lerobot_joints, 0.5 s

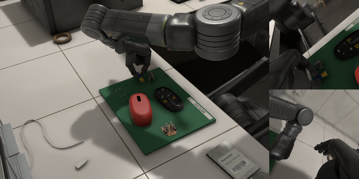R joints 119 16 -84 113 -105 98 -85, 437 20 999, 0 0 -100, 100 0 0, 96, tips 15 -12 123, 21 106 124, 4 106 125, -13 107 122, -28 104 102. L joints 92 22 -91 68 116 -105 -123, 483 127 795, -1 0 -100, 99 15 -1, 0, tips 15 -37 124, 16 -56 125, 7 -44 67, -10 -40 59, -21 -40 53. Torso joints 188. Camera 681 812 1339, -19 -74 -65, -96 29 -4
{"right_j1.pos": 118.8, "right_j2.pos": 16.4, "right_j3.pos": -83.7, "right_j4.pos": 112.8, "right_j5.pos": -104.6, "right_j6.pos": 97.6, "right_j7.pos": -85.5, "right_grip.pos": 100, "right_thumb_x.pos": 14.9, "right_thumb_y.pos": -12.0, "right_thumb_z.pos": 123.1, "right_index_x.pos": 21.1, "right_index_y.pos": 105.6, "right_index_z.pos": 124.2, "right_middle_x.pos": 3.9, "right_middle_y.pos": 106.3, "right_middle_z.pos": 125.3, "right_ring_x.pos": -12.6, "right_ring_y.pos": 106.7, "right_ring_z.pos": 121.6, "right_little_x.pos": -28.2, "right_little_y.pos": 104.3, "right_little_z.pos": 102.2, "left_j1.pos": 92.1, "left_j2.pos": 22.4, "left_j3.pos": -91.1, "left_j4.pos": 67.9, "left_j5.pos": 116.3, "left_j6.pos": -105.5, "left_j7.pos": -122.6, "left_grip.pos": 0, "left_thumb_x.pos": 14.8, "left_thumb_y.pos": -36.9, "left_thumb_z.pos": 124.0, "left_index_x.pos": 16.0, "left_index_y.pos": -56.4, "left_index_z.pos": 125.3, "left_middle_x.pos": 6.6, "left_middle_y.pos": -44.1, "left_middle_z.pos": 66.6, "left_ring_x.pos": -9.7, "left_ring_y.pos": -40.5, "left_ring_z.pos": 59.0, "left_little_x.pos": -21.3, "left_little_y.pos": -40.3, "left_little_z.pos": 53.2, "t1.pos": 188.3}

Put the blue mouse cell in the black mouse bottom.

{"right_j1.pos": 118.8, "right_j2.pos": 16.4, "right_j3.pos": -83.7, "right_j4.pos": 112.9, "right_j5.pos": -104.6, "right_j6.pos": 97.5, "right_j7.pos": -85.4, "right_grip.pos": 100, "right_thumb_x.pos": 14.9, "right_thumb_y.pos": -12.0, "right_thumb_z.pos": 123.1, "right_index_x.pos": 21.1, "right_index_y.pos": 105.6, "right_index_z.pos": 124.3, "right_middle_x.pos": 3.9, "right_middle_y.pos": 106.3, "right_middle_z.pos": 125.3, "right_ring_x.pos": -12.6, "right_ring_y.pos": 106.7, "right_ring_z.pos": 121.6, "right_little_x.pos": -28.2, "right_little_y.pos": 104.3, "right_little_z.pos": 102.2, "left_j1.pos": 95.4, "left_j2.pos": 31.6, "left_j3.pos": -88.8, "left_j4.pos": 76.1, "left_j5.pos": 122.9, "left_j6.pos": -98.7, "left_j7.pos": -104.1, "left_grip.pos": 0, "left_thumb_x.pos": 16.0, "left_thumb_y.pos": -43.4, "left_thumb_z.pos": 122.7, "left_index_x.pos": 17.0, "left_index_y.pos": -49.4, "left_index_z.pos": 123.0, "left_middle_x.pos": 6.5, "left_middle_y.pos": -44.0, "left_middle_z.pos": 65.0, "left_ring_x.pos": -10.6, "left_ring_y.pos": -41.9, "left_ring_z.pos": 57.5, "left_little_x.pos": -21.4, "left_little_y.pos": -41.5, "left_little_z.pos": 52.5, "t1.pos": 188.8}
